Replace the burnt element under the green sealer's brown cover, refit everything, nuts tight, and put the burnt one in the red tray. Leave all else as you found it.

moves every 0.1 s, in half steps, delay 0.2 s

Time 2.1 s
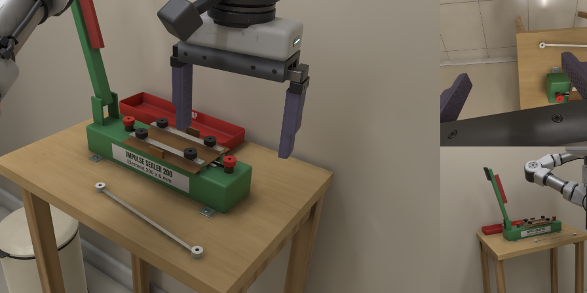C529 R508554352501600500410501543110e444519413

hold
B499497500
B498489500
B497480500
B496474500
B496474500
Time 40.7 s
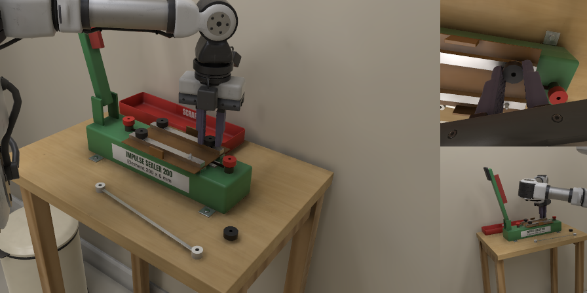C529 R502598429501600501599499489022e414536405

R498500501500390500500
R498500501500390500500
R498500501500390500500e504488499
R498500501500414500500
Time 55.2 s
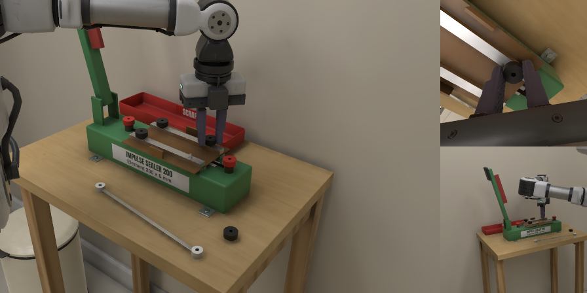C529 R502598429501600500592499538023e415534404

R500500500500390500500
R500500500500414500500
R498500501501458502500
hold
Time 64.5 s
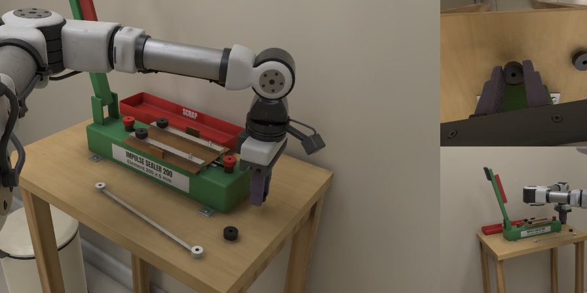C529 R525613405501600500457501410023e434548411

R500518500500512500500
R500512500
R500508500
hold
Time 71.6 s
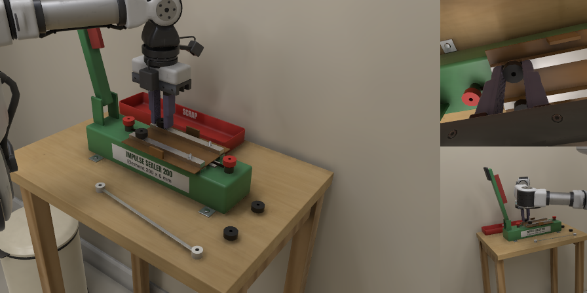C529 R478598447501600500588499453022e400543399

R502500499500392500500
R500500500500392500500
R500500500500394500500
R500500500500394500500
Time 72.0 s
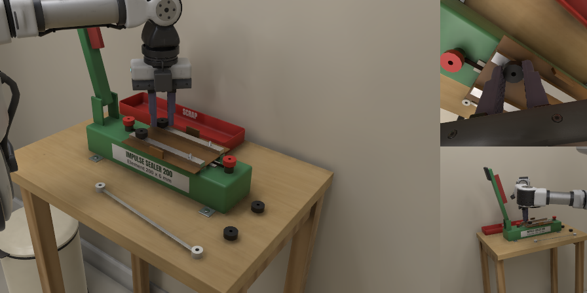C529 R478598447501600501595499531022e400542399

R502500499500394500500
R502500499500394500500
R500500500500394500500e504496502
R500500500500416500500
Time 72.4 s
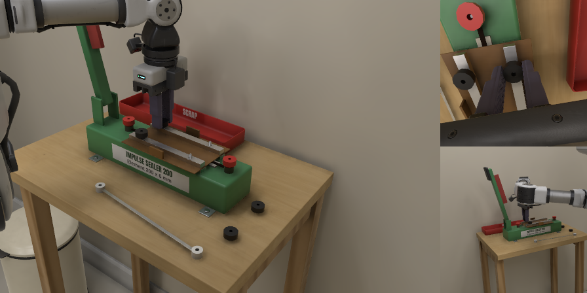C529 R478598447501600501552499585022e400539398

R500500500500460500500
R500500500500490500500
hold
hold
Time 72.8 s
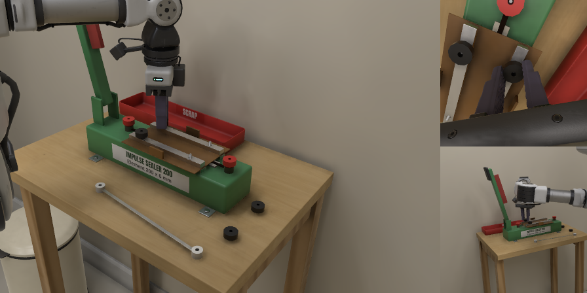C529 R478598447501600501497499600022e400538398

R500500500500500500510
R500500500500500500509
hold
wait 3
R500500500500526500500
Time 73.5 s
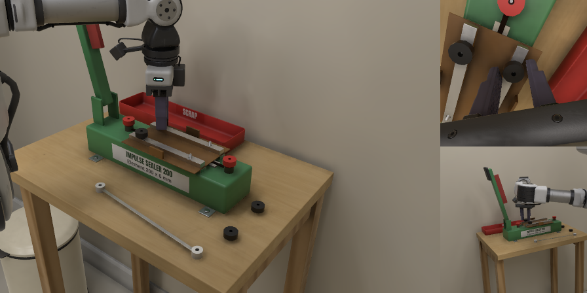C529 R478598447501600501497499600031e400538398

R500500500500570500500
R500500500500600500500
R500500500500608500500
R500500500500610500500
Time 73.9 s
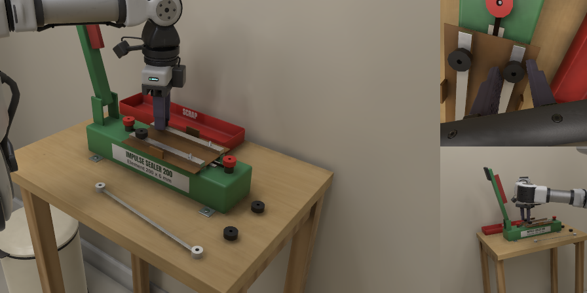C529 R478598447501600501512499599031e400539398

R502500499500610500500
R502500499500610500500
R500500500500612500500e502516503
R500502500500612500500
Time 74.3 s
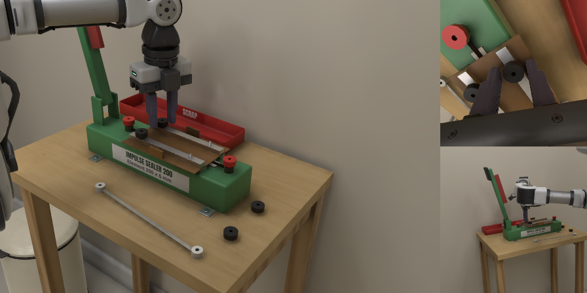C529 R478598447501600501586499551031e400540398

R500502500500610500500
R500500500500610500500
R500498500500610500500
R500500500500610500500
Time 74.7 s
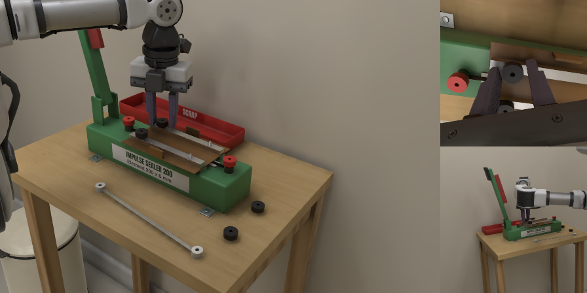C529 R478598447501600500595499470031e400543399

R500500500500610500500
R500500500500610500500
R500500500500610500500
R500500500500612500500e501512502
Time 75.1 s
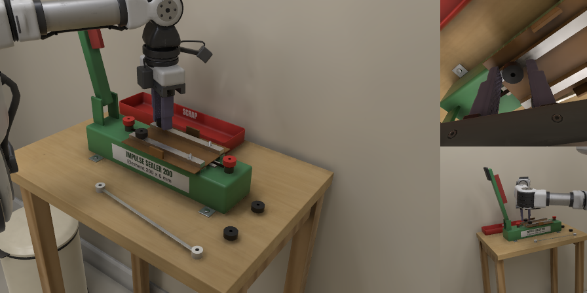C529 R478598447501600500542500409031e400544399

R500500500500612500500
R500500500500610500500
R498500501500610500500
R498500501500610500500
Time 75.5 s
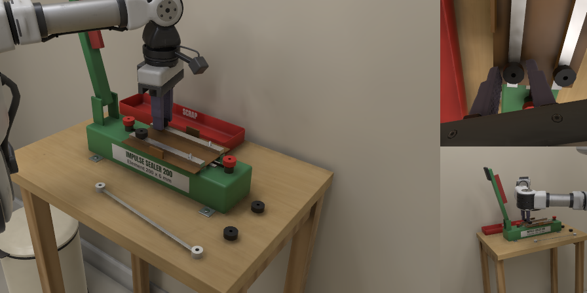C529 R478598447501600501460501408031e400546399

R500500500500610500500
R500500500500610500500
R500500500500610500500
R500500500500610500500
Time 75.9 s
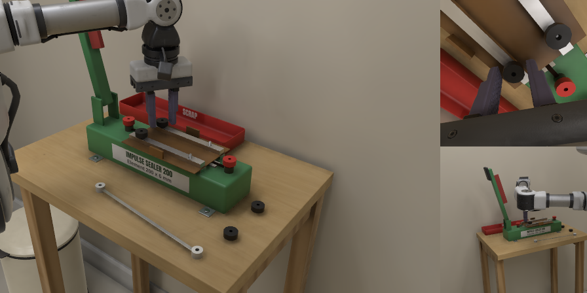C529 R478598447501600501405501467031e400546399

R500500500500612500500e501512502
R500500500500586500500
R500502500500542500500
hold
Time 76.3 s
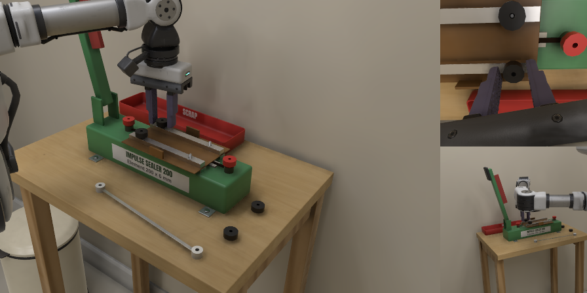C529 R478598447501600501408501539031e400548399

hold
R500500500500498500469
hold
hold
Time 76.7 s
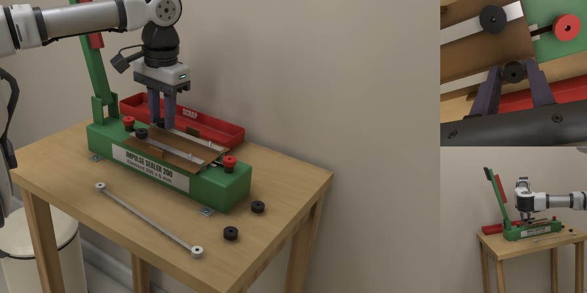C529 R478598447501600501423501564031e400548399

hold
hold
hold
R500500500500476500500
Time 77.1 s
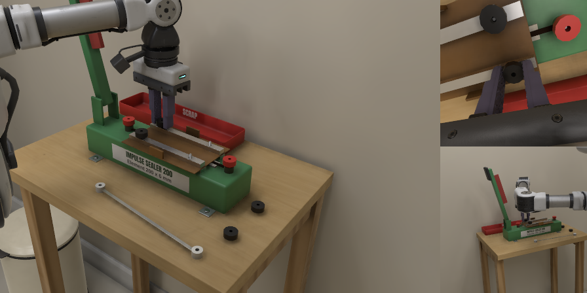C529 R478598447501600501423501563023e400548399

R500498500500432500500
R500498500500400500500
R500498500500390500500
R500498500498390501500
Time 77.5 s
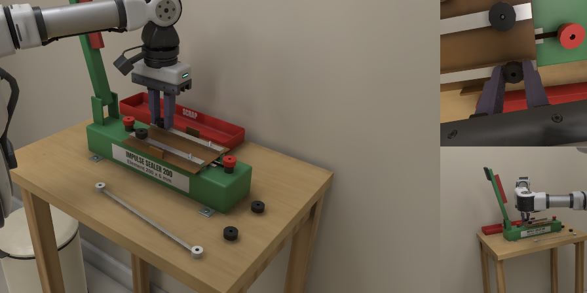C529 R478598447501600501410501543023e400548399

R502498499498390501500
R502498499500390500500
R502500499500390500500
R500500500500388500500
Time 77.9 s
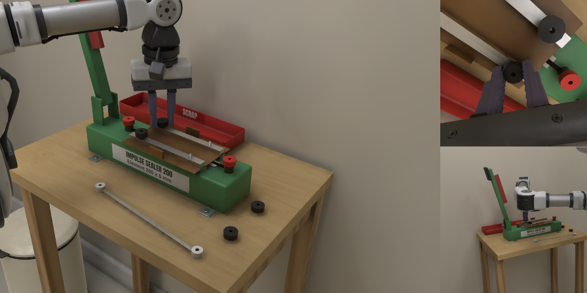C529 R478598447501600500407501463023e400547399

R500498500500388500500e504498502
R502500499500390500500
R502500499500390500500
R502500499500390500500
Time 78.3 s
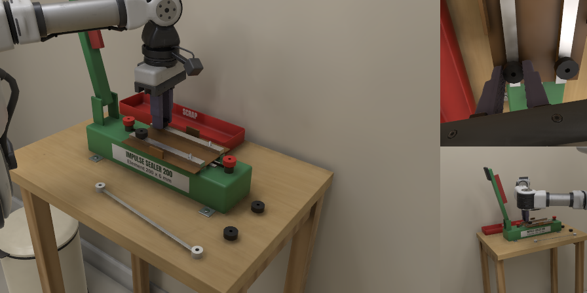C529 R478598447501600500456501410023e400546399

R500500500500390500500
R500500500500390500500
R502500499500388500500e500498500
R502500499498388501500
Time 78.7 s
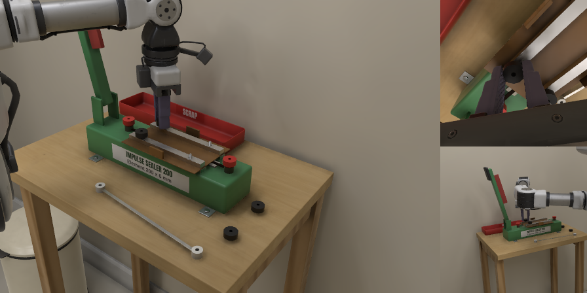C529 R478598447501600500537500407023e400544399

R502500499498390501500
R500500500500390500500
R500500500500390500500
R500500500500390500500
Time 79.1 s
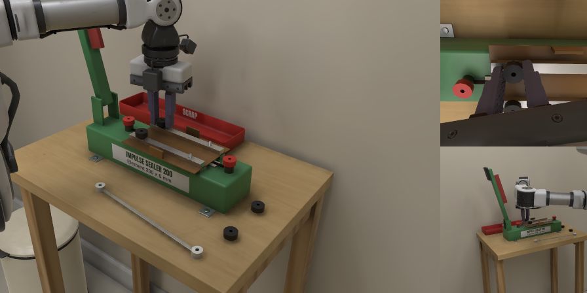C529 R478598447501600500597499475023e400543399

R502500499500388500500e504494502
R500500500498388501500
R500500500498390501500
R500500500500390500500
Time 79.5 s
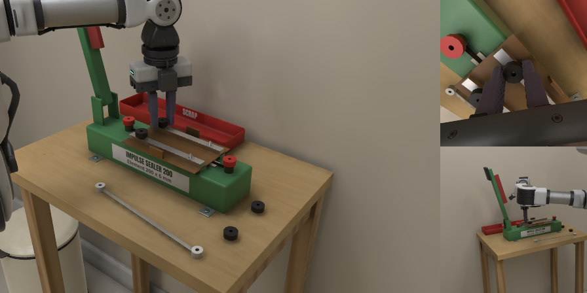C529 R478598447501600501583499555023e400541398

R500500500500390500500
R500500500498414501500
R500500500498458501500
hold
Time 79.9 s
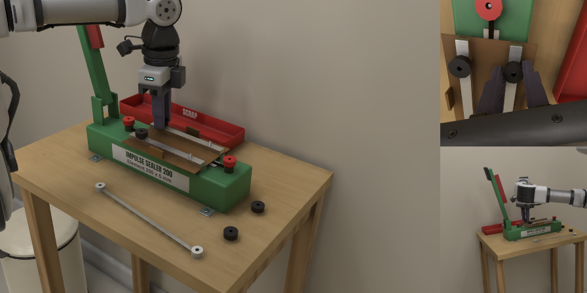C529 R478598447501600501516499599023e400538398

hold
R500500500500500500510
R500500500500500500509
hold
hold
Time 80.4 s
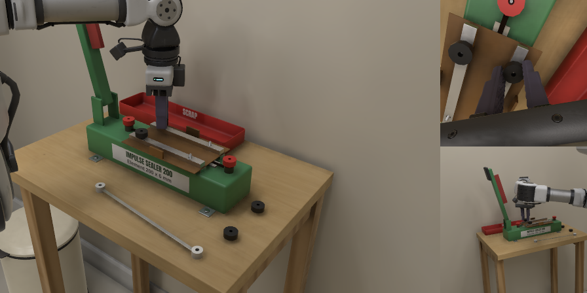C529 R478598447501600501497499600022e400537398

hold
hold
R500500500500508500500
R500500500500546500500e498512501
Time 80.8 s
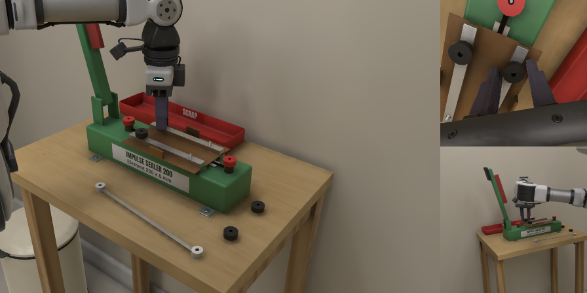C529 R478598447501600501497499600031e400537398

R500500500500588500500
R500500500500606500500
R500500500500610500500
R500500500500612500500
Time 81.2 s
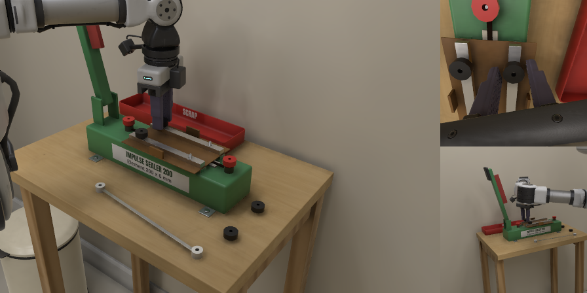C529 R478598447501600501540499592031e400539398

R500500500500610500500
R500500500500610500500e502516503
R500500500500610500500
R500500500500610500500
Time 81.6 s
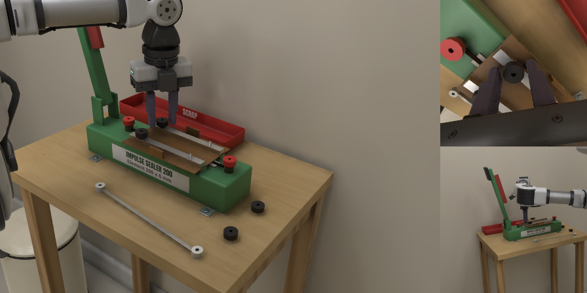C529 R478598447501600500591499541031e400541399

R500498500500612500500
R500500500500612500500
R500500500500610500500
R500500500499610498500
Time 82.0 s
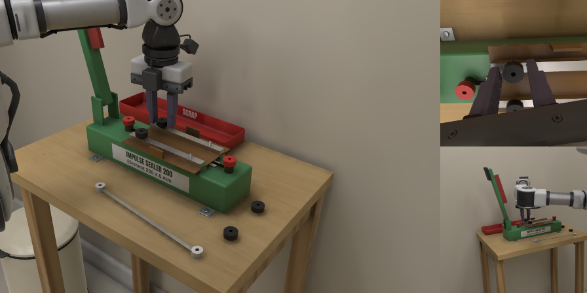C529 R478597447501600500587500451031e400543399

R500500500499610498500
R500500500500610500500
R500500500500610500500e501512502
R502500499500610500500
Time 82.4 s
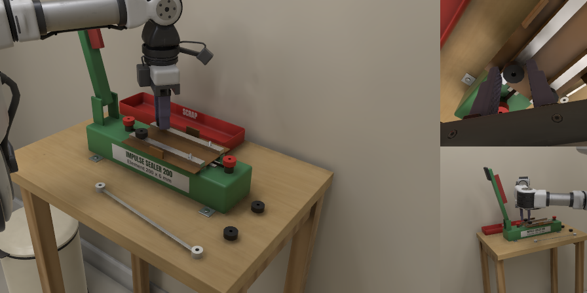C529 R478598447501600500522500402031e400544399

R500500500500610500500
R500500500500612500500
R500500500500612500500
R500500500500610500500
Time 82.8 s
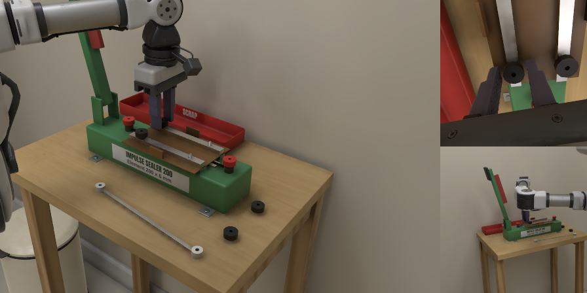C529 R478597447501600500443501418031e400546399

R500500500500610500500
R500500500500610500500
R500500500500610500500
R500500500500610500500e501514502
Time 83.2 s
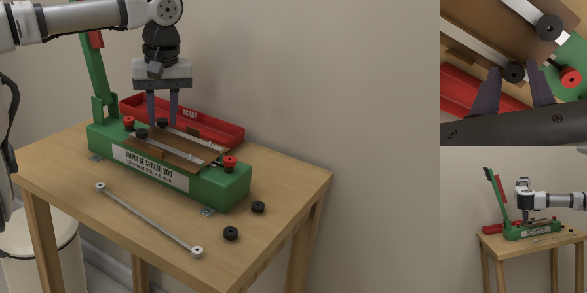C529 R478597447501600501401501488031e400546399

R500500500500604500500
R500502500500564500500
R500502500500522500500
hold
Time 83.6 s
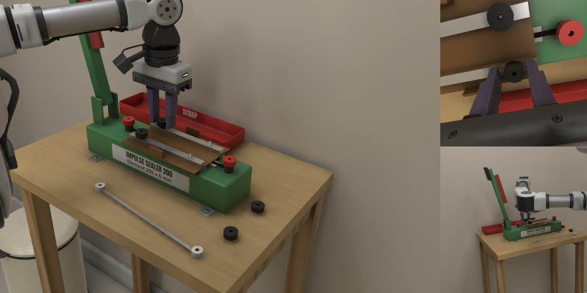C529 R478597447501600501417500555031e400548399

R500500500500500500469
hold
hold
hold
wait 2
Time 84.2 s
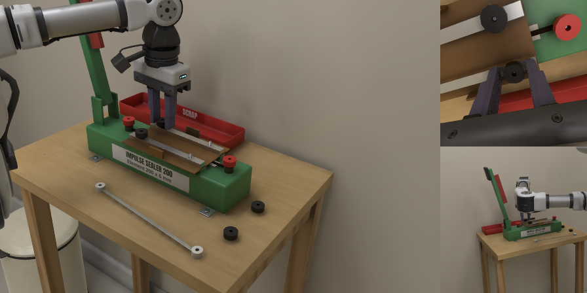C529 R478598447501600501423500563026e400548399

R500498500500492500500
R500498500500454500500
R500498500500412500500
R502498499500394500500
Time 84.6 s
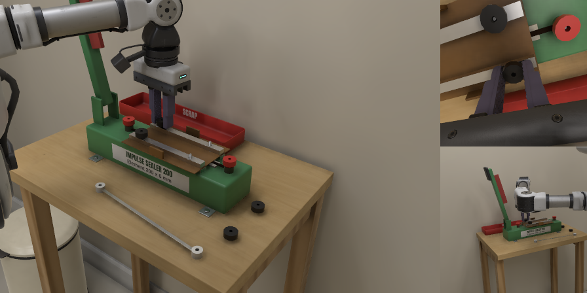C529 R478598447501600501421500562023e400548399

R502498499500390500500
R500498500500390500500
R500498500500390500500
R502498499500388500500
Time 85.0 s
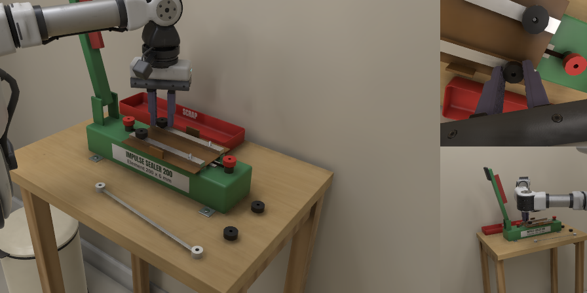C529 R478598447501600501400501504023e400547399

R502498499500388500500
R502498499500390500500
R502498499500390500500
R502498499500390500500e500502500
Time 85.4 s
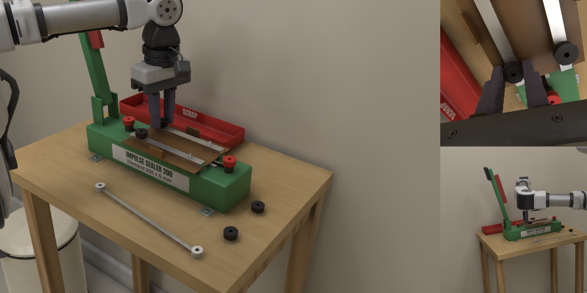C529 R478598447501600501431501428023e400546399

R502498499500390500500
R502498499500390500500
R502498499500390500500
R500498500500388500500
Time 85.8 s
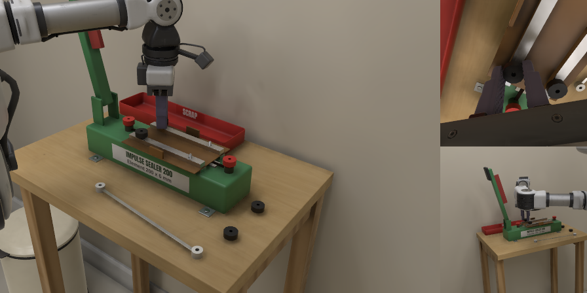C529 R478598447501600500517500401023e400545399

R500498500500388500500
R502498499500390500500
R502498499500390500500
R502498499500390500500
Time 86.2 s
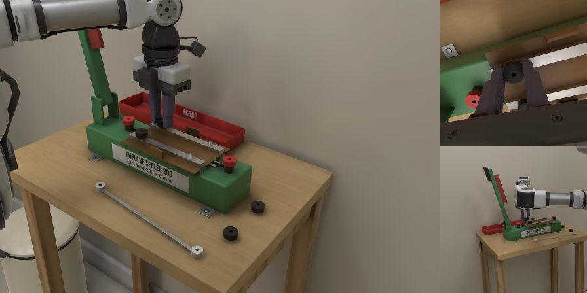C529 R478598447501600500585499447023e400544399

R500498500500390500500
R500498500500390500500
R500498500500388500500e503494500
R502498499500388500500
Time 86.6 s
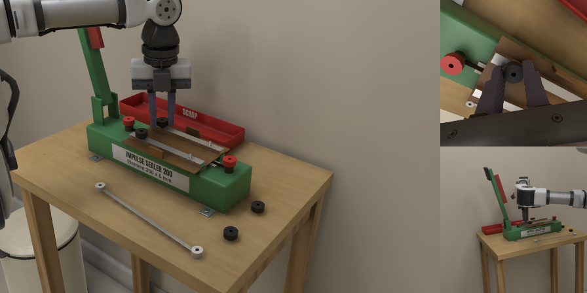C529 R478598447501600500599499516023e400541398

R500498500500390500500
R500498500498390501500
R500498500498396501500
R500498500500436500500
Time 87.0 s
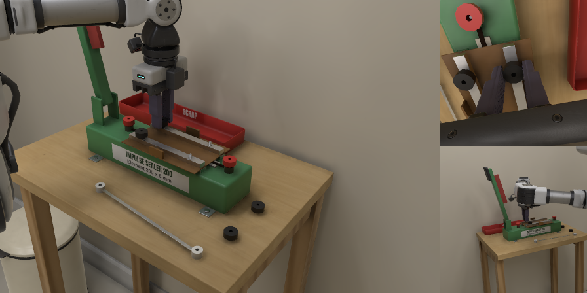C529 R478598447501600501545499589023e400539398

R500498500500478500500
hold
hold
hold
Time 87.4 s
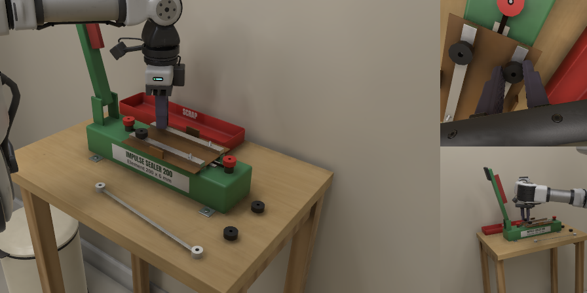C529 R478598447501600501497499600023e400537398

hold
hold
hold
hold
R500496500500500500510
R500496500500500500508
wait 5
R500502500
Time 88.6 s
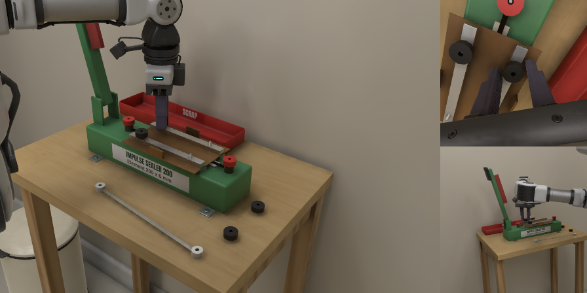C529 R478597447501600501497499600031e400537398

R500502500500524500500
R500502500500568500500e500518503
R500500500500600500500
R500500500500610500500
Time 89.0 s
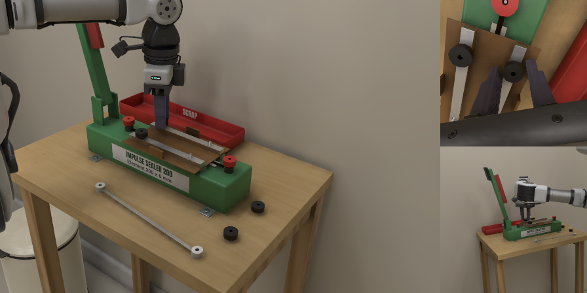C529 R478597447501600501504499600031e400537398

R500500500500610500500
R500500500500610500500
R500500500500610500500
R500500500500612500500
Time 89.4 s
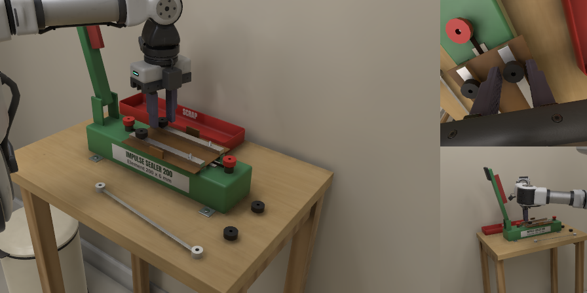C529 R478597447501600500580499559031e400541398

R500500500500612500500
R500500500500610500500
R500500500500610500500e502516503
R500500500500610500500
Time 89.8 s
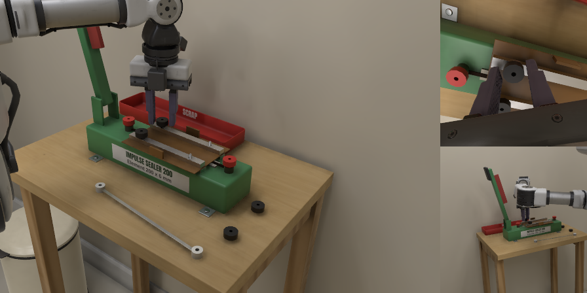C529 R478597447501600500598499480031e400542399

R500500500499610498500
R500500500500610500500
R500500500500610500500
R500500500500612500500
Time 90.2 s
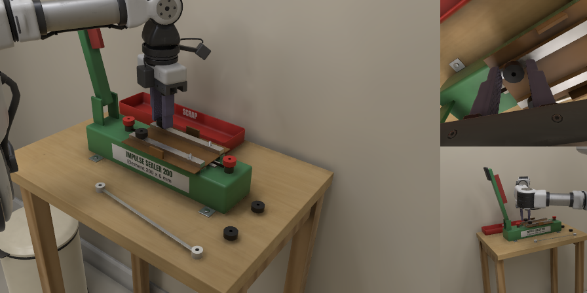C529 R478597447501600500560500420031e400544399

R500500500500612500500
R500500500500610500500
R500500500500610500500
R500500500500610500500e501512502
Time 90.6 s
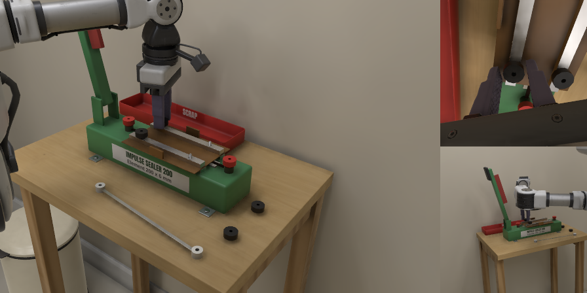C529 R478597447501600501480501402031e400545399

R500500500500610500500
R500500500500610500500
R500500500500610500500
R500500500500610500500
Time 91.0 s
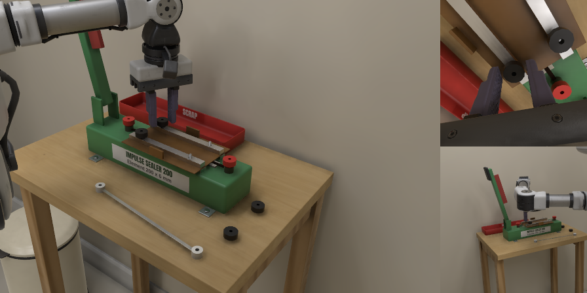C529 R478597447501600501409501458031e400547399

R500500500500612500500
R500500500500612500500
R500500500500586500500
R500500500500540500500
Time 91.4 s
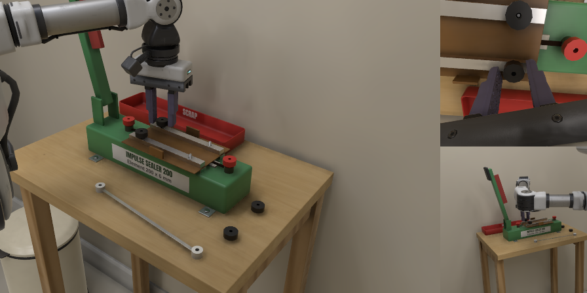C529 R478597447501600501404501529031e400547399

R500500500500510500500
hold
R500500500500500500469
hold
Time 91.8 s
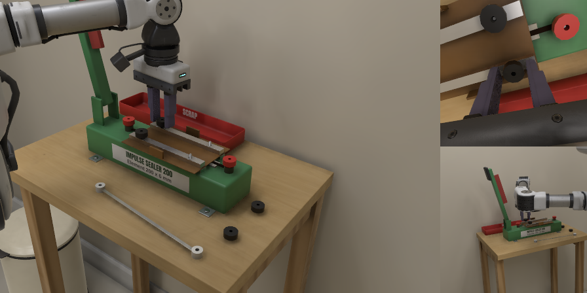C529 R478597447501600501423501564031e400547399

hold
hold
hold
hold
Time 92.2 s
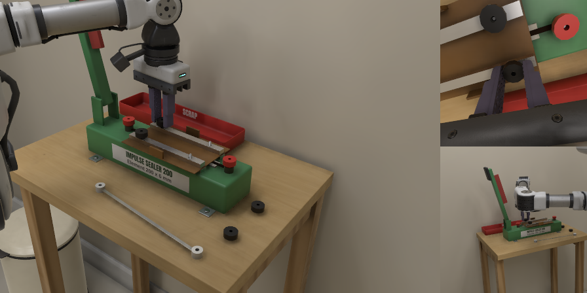C529 R478597447501600501423501564023e400547399

R500500500500474500500e500504500
R500500500500432500500
R500500500500402500500
R500500500500394500500
R500500500500392500500e500498500
